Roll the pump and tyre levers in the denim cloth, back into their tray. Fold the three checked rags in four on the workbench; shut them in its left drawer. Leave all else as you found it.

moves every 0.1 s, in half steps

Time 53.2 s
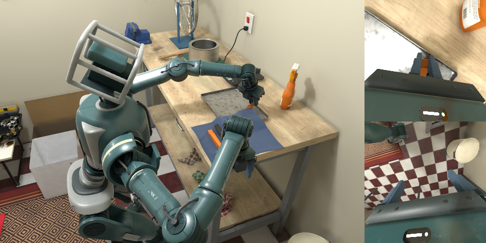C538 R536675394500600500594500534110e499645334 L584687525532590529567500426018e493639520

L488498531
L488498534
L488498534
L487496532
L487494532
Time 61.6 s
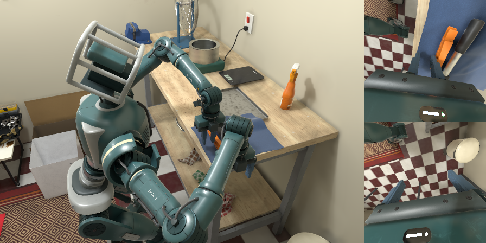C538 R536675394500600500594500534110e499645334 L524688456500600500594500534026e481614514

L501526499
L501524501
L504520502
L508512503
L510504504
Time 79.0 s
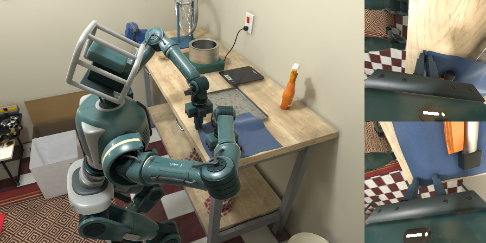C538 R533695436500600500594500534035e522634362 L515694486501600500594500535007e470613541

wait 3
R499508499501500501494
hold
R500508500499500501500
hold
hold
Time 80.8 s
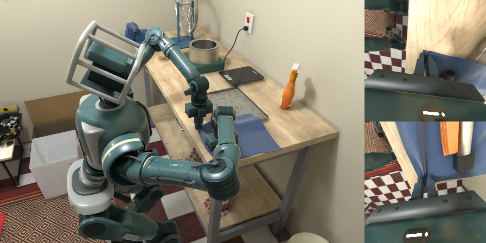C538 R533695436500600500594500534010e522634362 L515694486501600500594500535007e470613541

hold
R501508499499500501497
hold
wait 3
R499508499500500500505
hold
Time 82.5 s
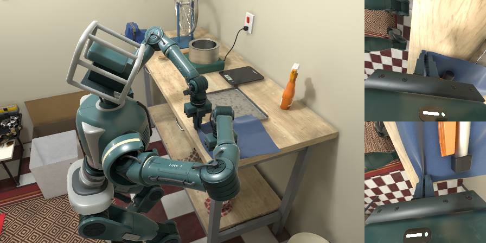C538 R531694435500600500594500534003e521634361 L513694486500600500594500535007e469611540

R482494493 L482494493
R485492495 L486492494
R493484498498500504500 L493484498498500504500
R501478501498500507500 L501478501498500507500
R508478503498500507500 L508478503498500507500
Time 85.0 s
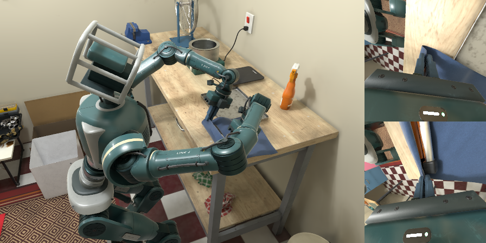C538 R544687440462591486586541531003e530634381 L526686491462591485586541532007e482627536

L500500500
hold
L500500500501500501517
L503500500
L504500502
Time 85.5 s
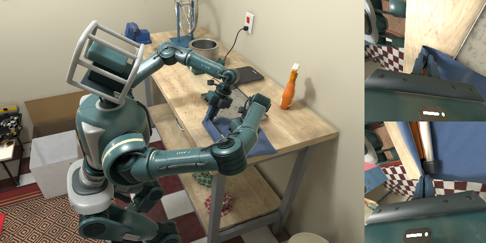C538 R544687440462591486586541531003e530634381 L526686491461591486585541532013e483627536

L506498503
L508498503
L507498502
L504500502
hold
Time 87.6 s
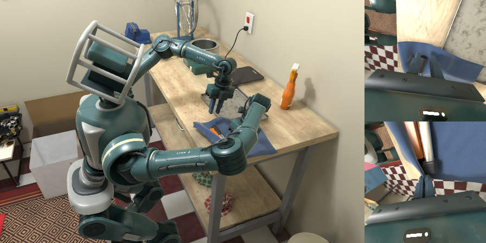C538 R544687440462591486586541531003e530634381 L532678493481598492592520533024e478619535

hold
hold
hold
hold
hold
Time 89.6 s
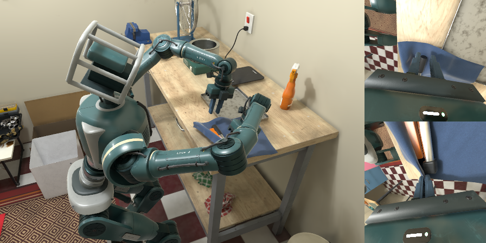C538 R544687440462591486586541531003e530634381 L532678493481598492592521533024e478619535

R508500506 B495500500
R511500506 L500500500 B493499500
R515500507 B491499500
R520500509 B489498500
R521500513 B488498500
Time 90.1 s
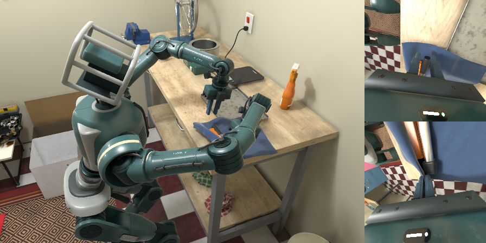C538 R544687440462591486586541531003e527635383 L529678491481598492592521533024e474619533

R522500512 B487498500
R525500512 B486498501
R525500515 B485498501
R525500515 B485498500
R525500515 B485498500
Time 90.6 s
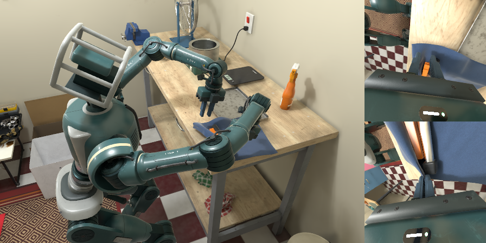C538 R544687440462591486586541532003e521636387 L521678487481598492592520534024e467619530

R524500513 B486498500
R521500510 B488498500
R520502509 B490499500
R515502507 B491499500
R511500506500500500500 B493499500
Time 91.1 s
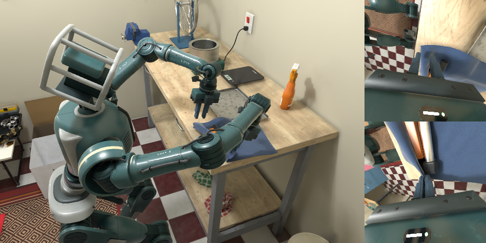C538 R544687440462591486586541532003e516638390 L515678484481598492592521534024e461619527

R508500503 B495499500
hold
R501500501
hold
hold
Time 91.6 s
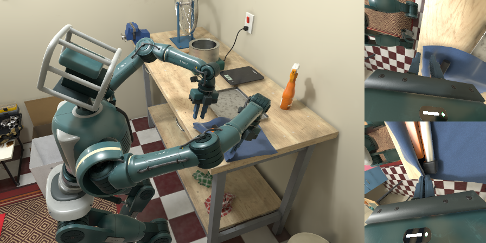C538 R544687440462591486586541532003e515638391 L514678484481598492592521534024e460619526

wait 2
L499500499501504499540
L497500497503508497540
L496498493507514496540
L495498491509522495540
L493498490511526492540
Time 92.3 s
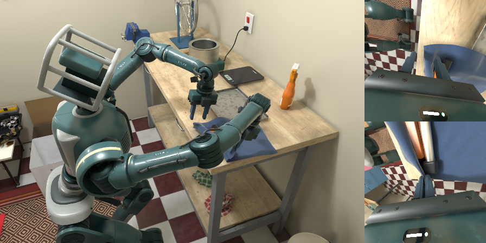C538 R544687440462591486586541532003e515638391 L513678482484599499596516524051e460618525

L493498490513528493540
L492498489513530493540
L493498487511528492500
L493496490511528492500
L493498490514528492500
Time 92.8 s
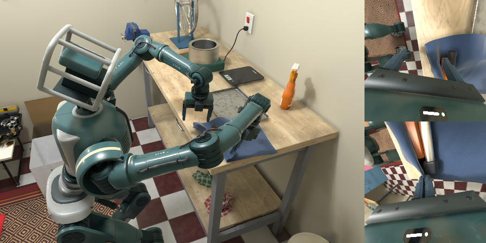C538 R544687440462591486586541532003e515638391 L512677479492599513600508501092e459614521

L493498487514528492500
L495500486511530492500e492482483
L495500489511530492500
L493502487513530493500
L495504486513528493500
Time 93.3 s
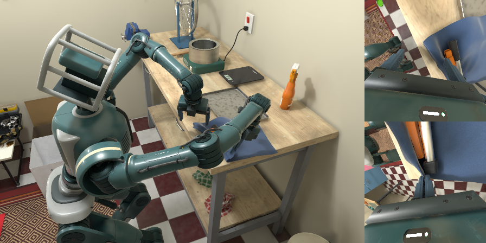C538 R544687440462591486586541532003e515638391 L510677476507596527596502470100e457610517

L496504487511528492500
L496506487512528489500
L495508486512528489500
L495508486512528489500
L495510486510528487500
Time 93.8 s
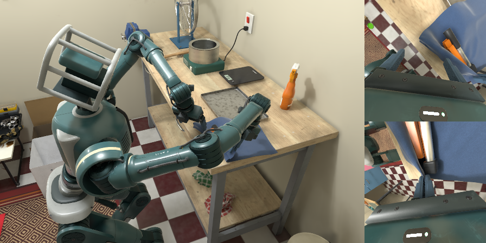C538 R544687440462591486586541532003e515638391 L508679472522592533585498448100e456607514

L495512483510528487500
L495514483510528487500
L496514484512528489500e492488486
L495516486512528489500
L495516483510528487500
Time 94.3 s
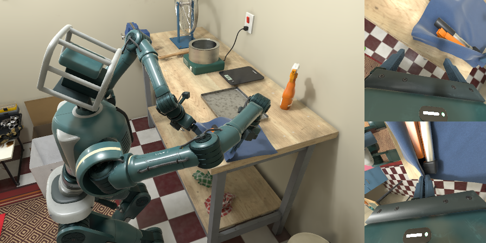C538 R544687440462591486586541532003e515638391 L507683468544583534566496425100e454604510

L495516483510528487500
L495516483512528489500
L495516483512528489500
L496514484509526489500
L495512486507522490500
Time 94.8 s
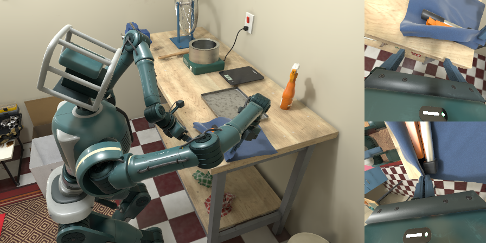C538 R544687440462591486586541532003e515638391 L506687463561574528543498410100e453603507

L496510490507516493500
L497506494504510496500
hold
L500500500500502500500
hold
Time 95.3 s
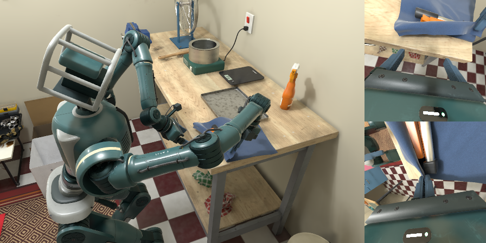C538 R544687440462591486586541532003e515638391 L505688461566571524534500406100e453603505

hold
L504502499500500497500
L509504497502500493500
L514506495504500490500
L521508493506500486500e506502461
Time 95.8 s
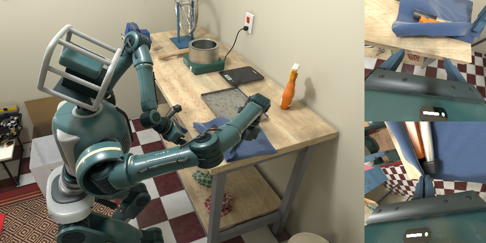C538 R544687440462591486586541532003e515638391 L506689461569568525534500406100e454604502

L527510491507500482500
L530510491508500479500
L530508494506500483500e525524476
L528506498505500487500e530532499
L527504502503500492500e524528510
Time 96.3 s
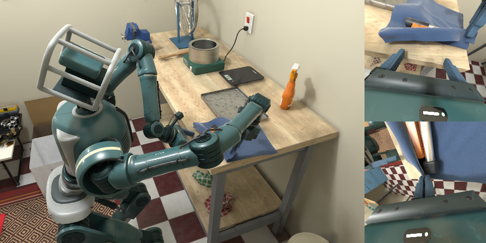C538 R544687440462591486586541532003e515638391 L515692459579554529535500406100e460608494

L525502506e517520517
L525498509e512516521
L522500509e511514520
L524500508e510512516
L524500508
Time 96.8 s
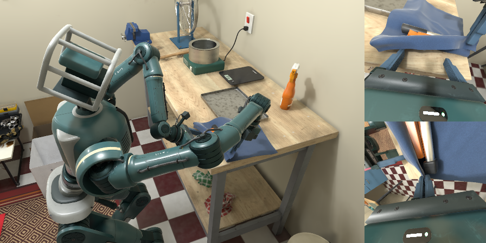C538 R544687440462591486586541532003e515638391 L521692461580553529534500406100e463613499

L521498508499500501500
L520494506498500504500
L515488505496500510500
L511484503495500513500
L508484503495500513500
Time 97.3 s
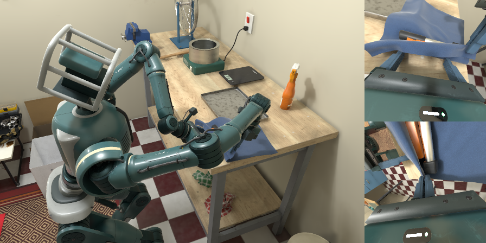C538 R544687440462591486586541532003e515638391 L527689462576558528534500406100e463613503

L508486503494500511500
L506490503496500507500
L504494502498500504500
L501496499
hold
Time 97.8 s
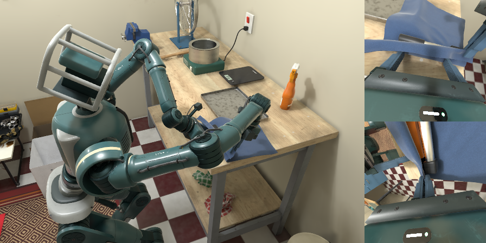C538 R544687440462591486586541532003e515638391 L528687463572564526534500406100e462612507

hold
hold
R501500501500500500517
R503498500
R504498502
R506498503
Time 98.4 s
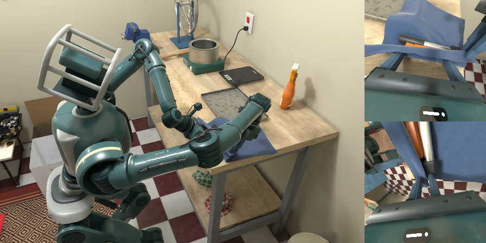C538 R544687440462591486586541532019e515638392 L528687463572564526534500406100e462612507

R504498502
R503498500
R503498500
hold
hold
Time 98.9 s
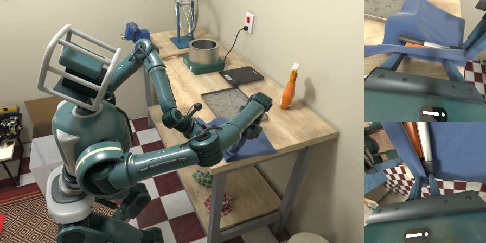C538 R545686440462591486586541532020e515638393 L528687463572564526535500406100e462612507

hold
hold
R501496501500500500540
R501490501 L501500501499500501500
R506478503 L503498503500500503500
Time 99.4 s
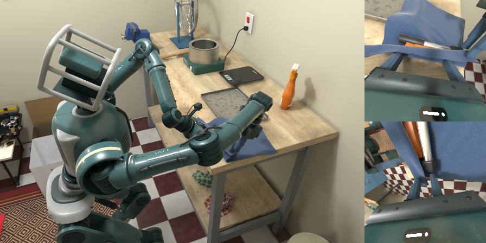C538 R545685441462591486586541531025e515638393 L528687463572564526534500406100e462612507

R508470503e491478520 L503496503500500503500
R510464502e490476524 L504494502498500504500
R510460502501500499500e492482521 L506494503498500504500
R510470499509502497500e494486494 L507496504498500504500
R510480493517502495500 L508496503497500506500
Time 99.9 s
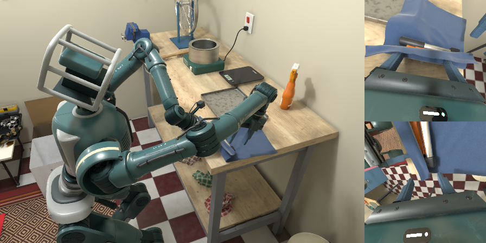C538 R548676441463592488586539532060e513633397 L529686464569567526535500406100e462612509

R510490487524504493500 L507496502497500506500
R510496487530506494500 L507498502498500507500
R507500487531506495500 L507500502497500508500
R507498485530506494500 L506500503496500507500
R507498485531506492500 L506498503497500506500
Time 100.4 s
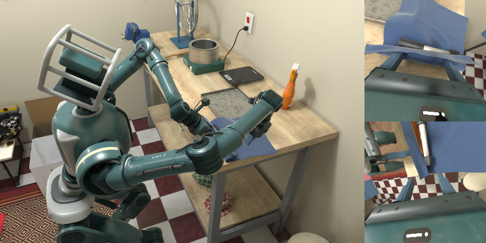C538 R550675438469594515590524536060e513633378 L531685464565572524534500406100e462614511

R507498485531506492500 L508498503498500507500
R507498485530506494500 L508500503498500507500
R507498485531506492500 L508500503497500508500
R507498485531506492500 L508500503497500508500
R507500485530506494500 L508500503497500506500
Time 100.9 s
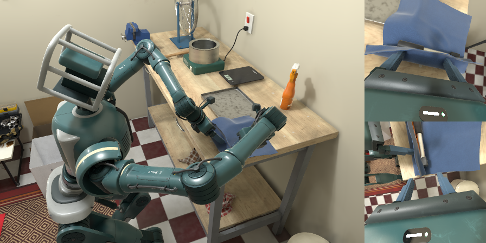C538 R552674433477587544593506536060e509638360 L533685465559577522534500406100e463616512

R506502489530504499500 L508500503497500506500
R503502492531502503500 L508500503497500508500
R503504492530500508500 L510502504497500508500
R502504493529500511500e492524477 L510502504497500508500
R500504494531500512500 L510502504497500508500
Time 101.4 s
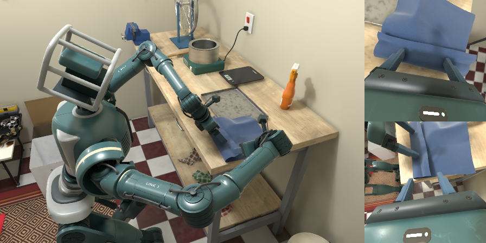C538 R553675431475570567594500535060e507646350 L536685466553582520534500406100e464618514

R500504494529500511500 L510500504497500508500
R500506494529500511500 L508500503497500508500
R500506494531500512500 L508502503497500508500
R500504494531500512500 L510504504497500508500
R502504493529500511500 L511502503497500508500
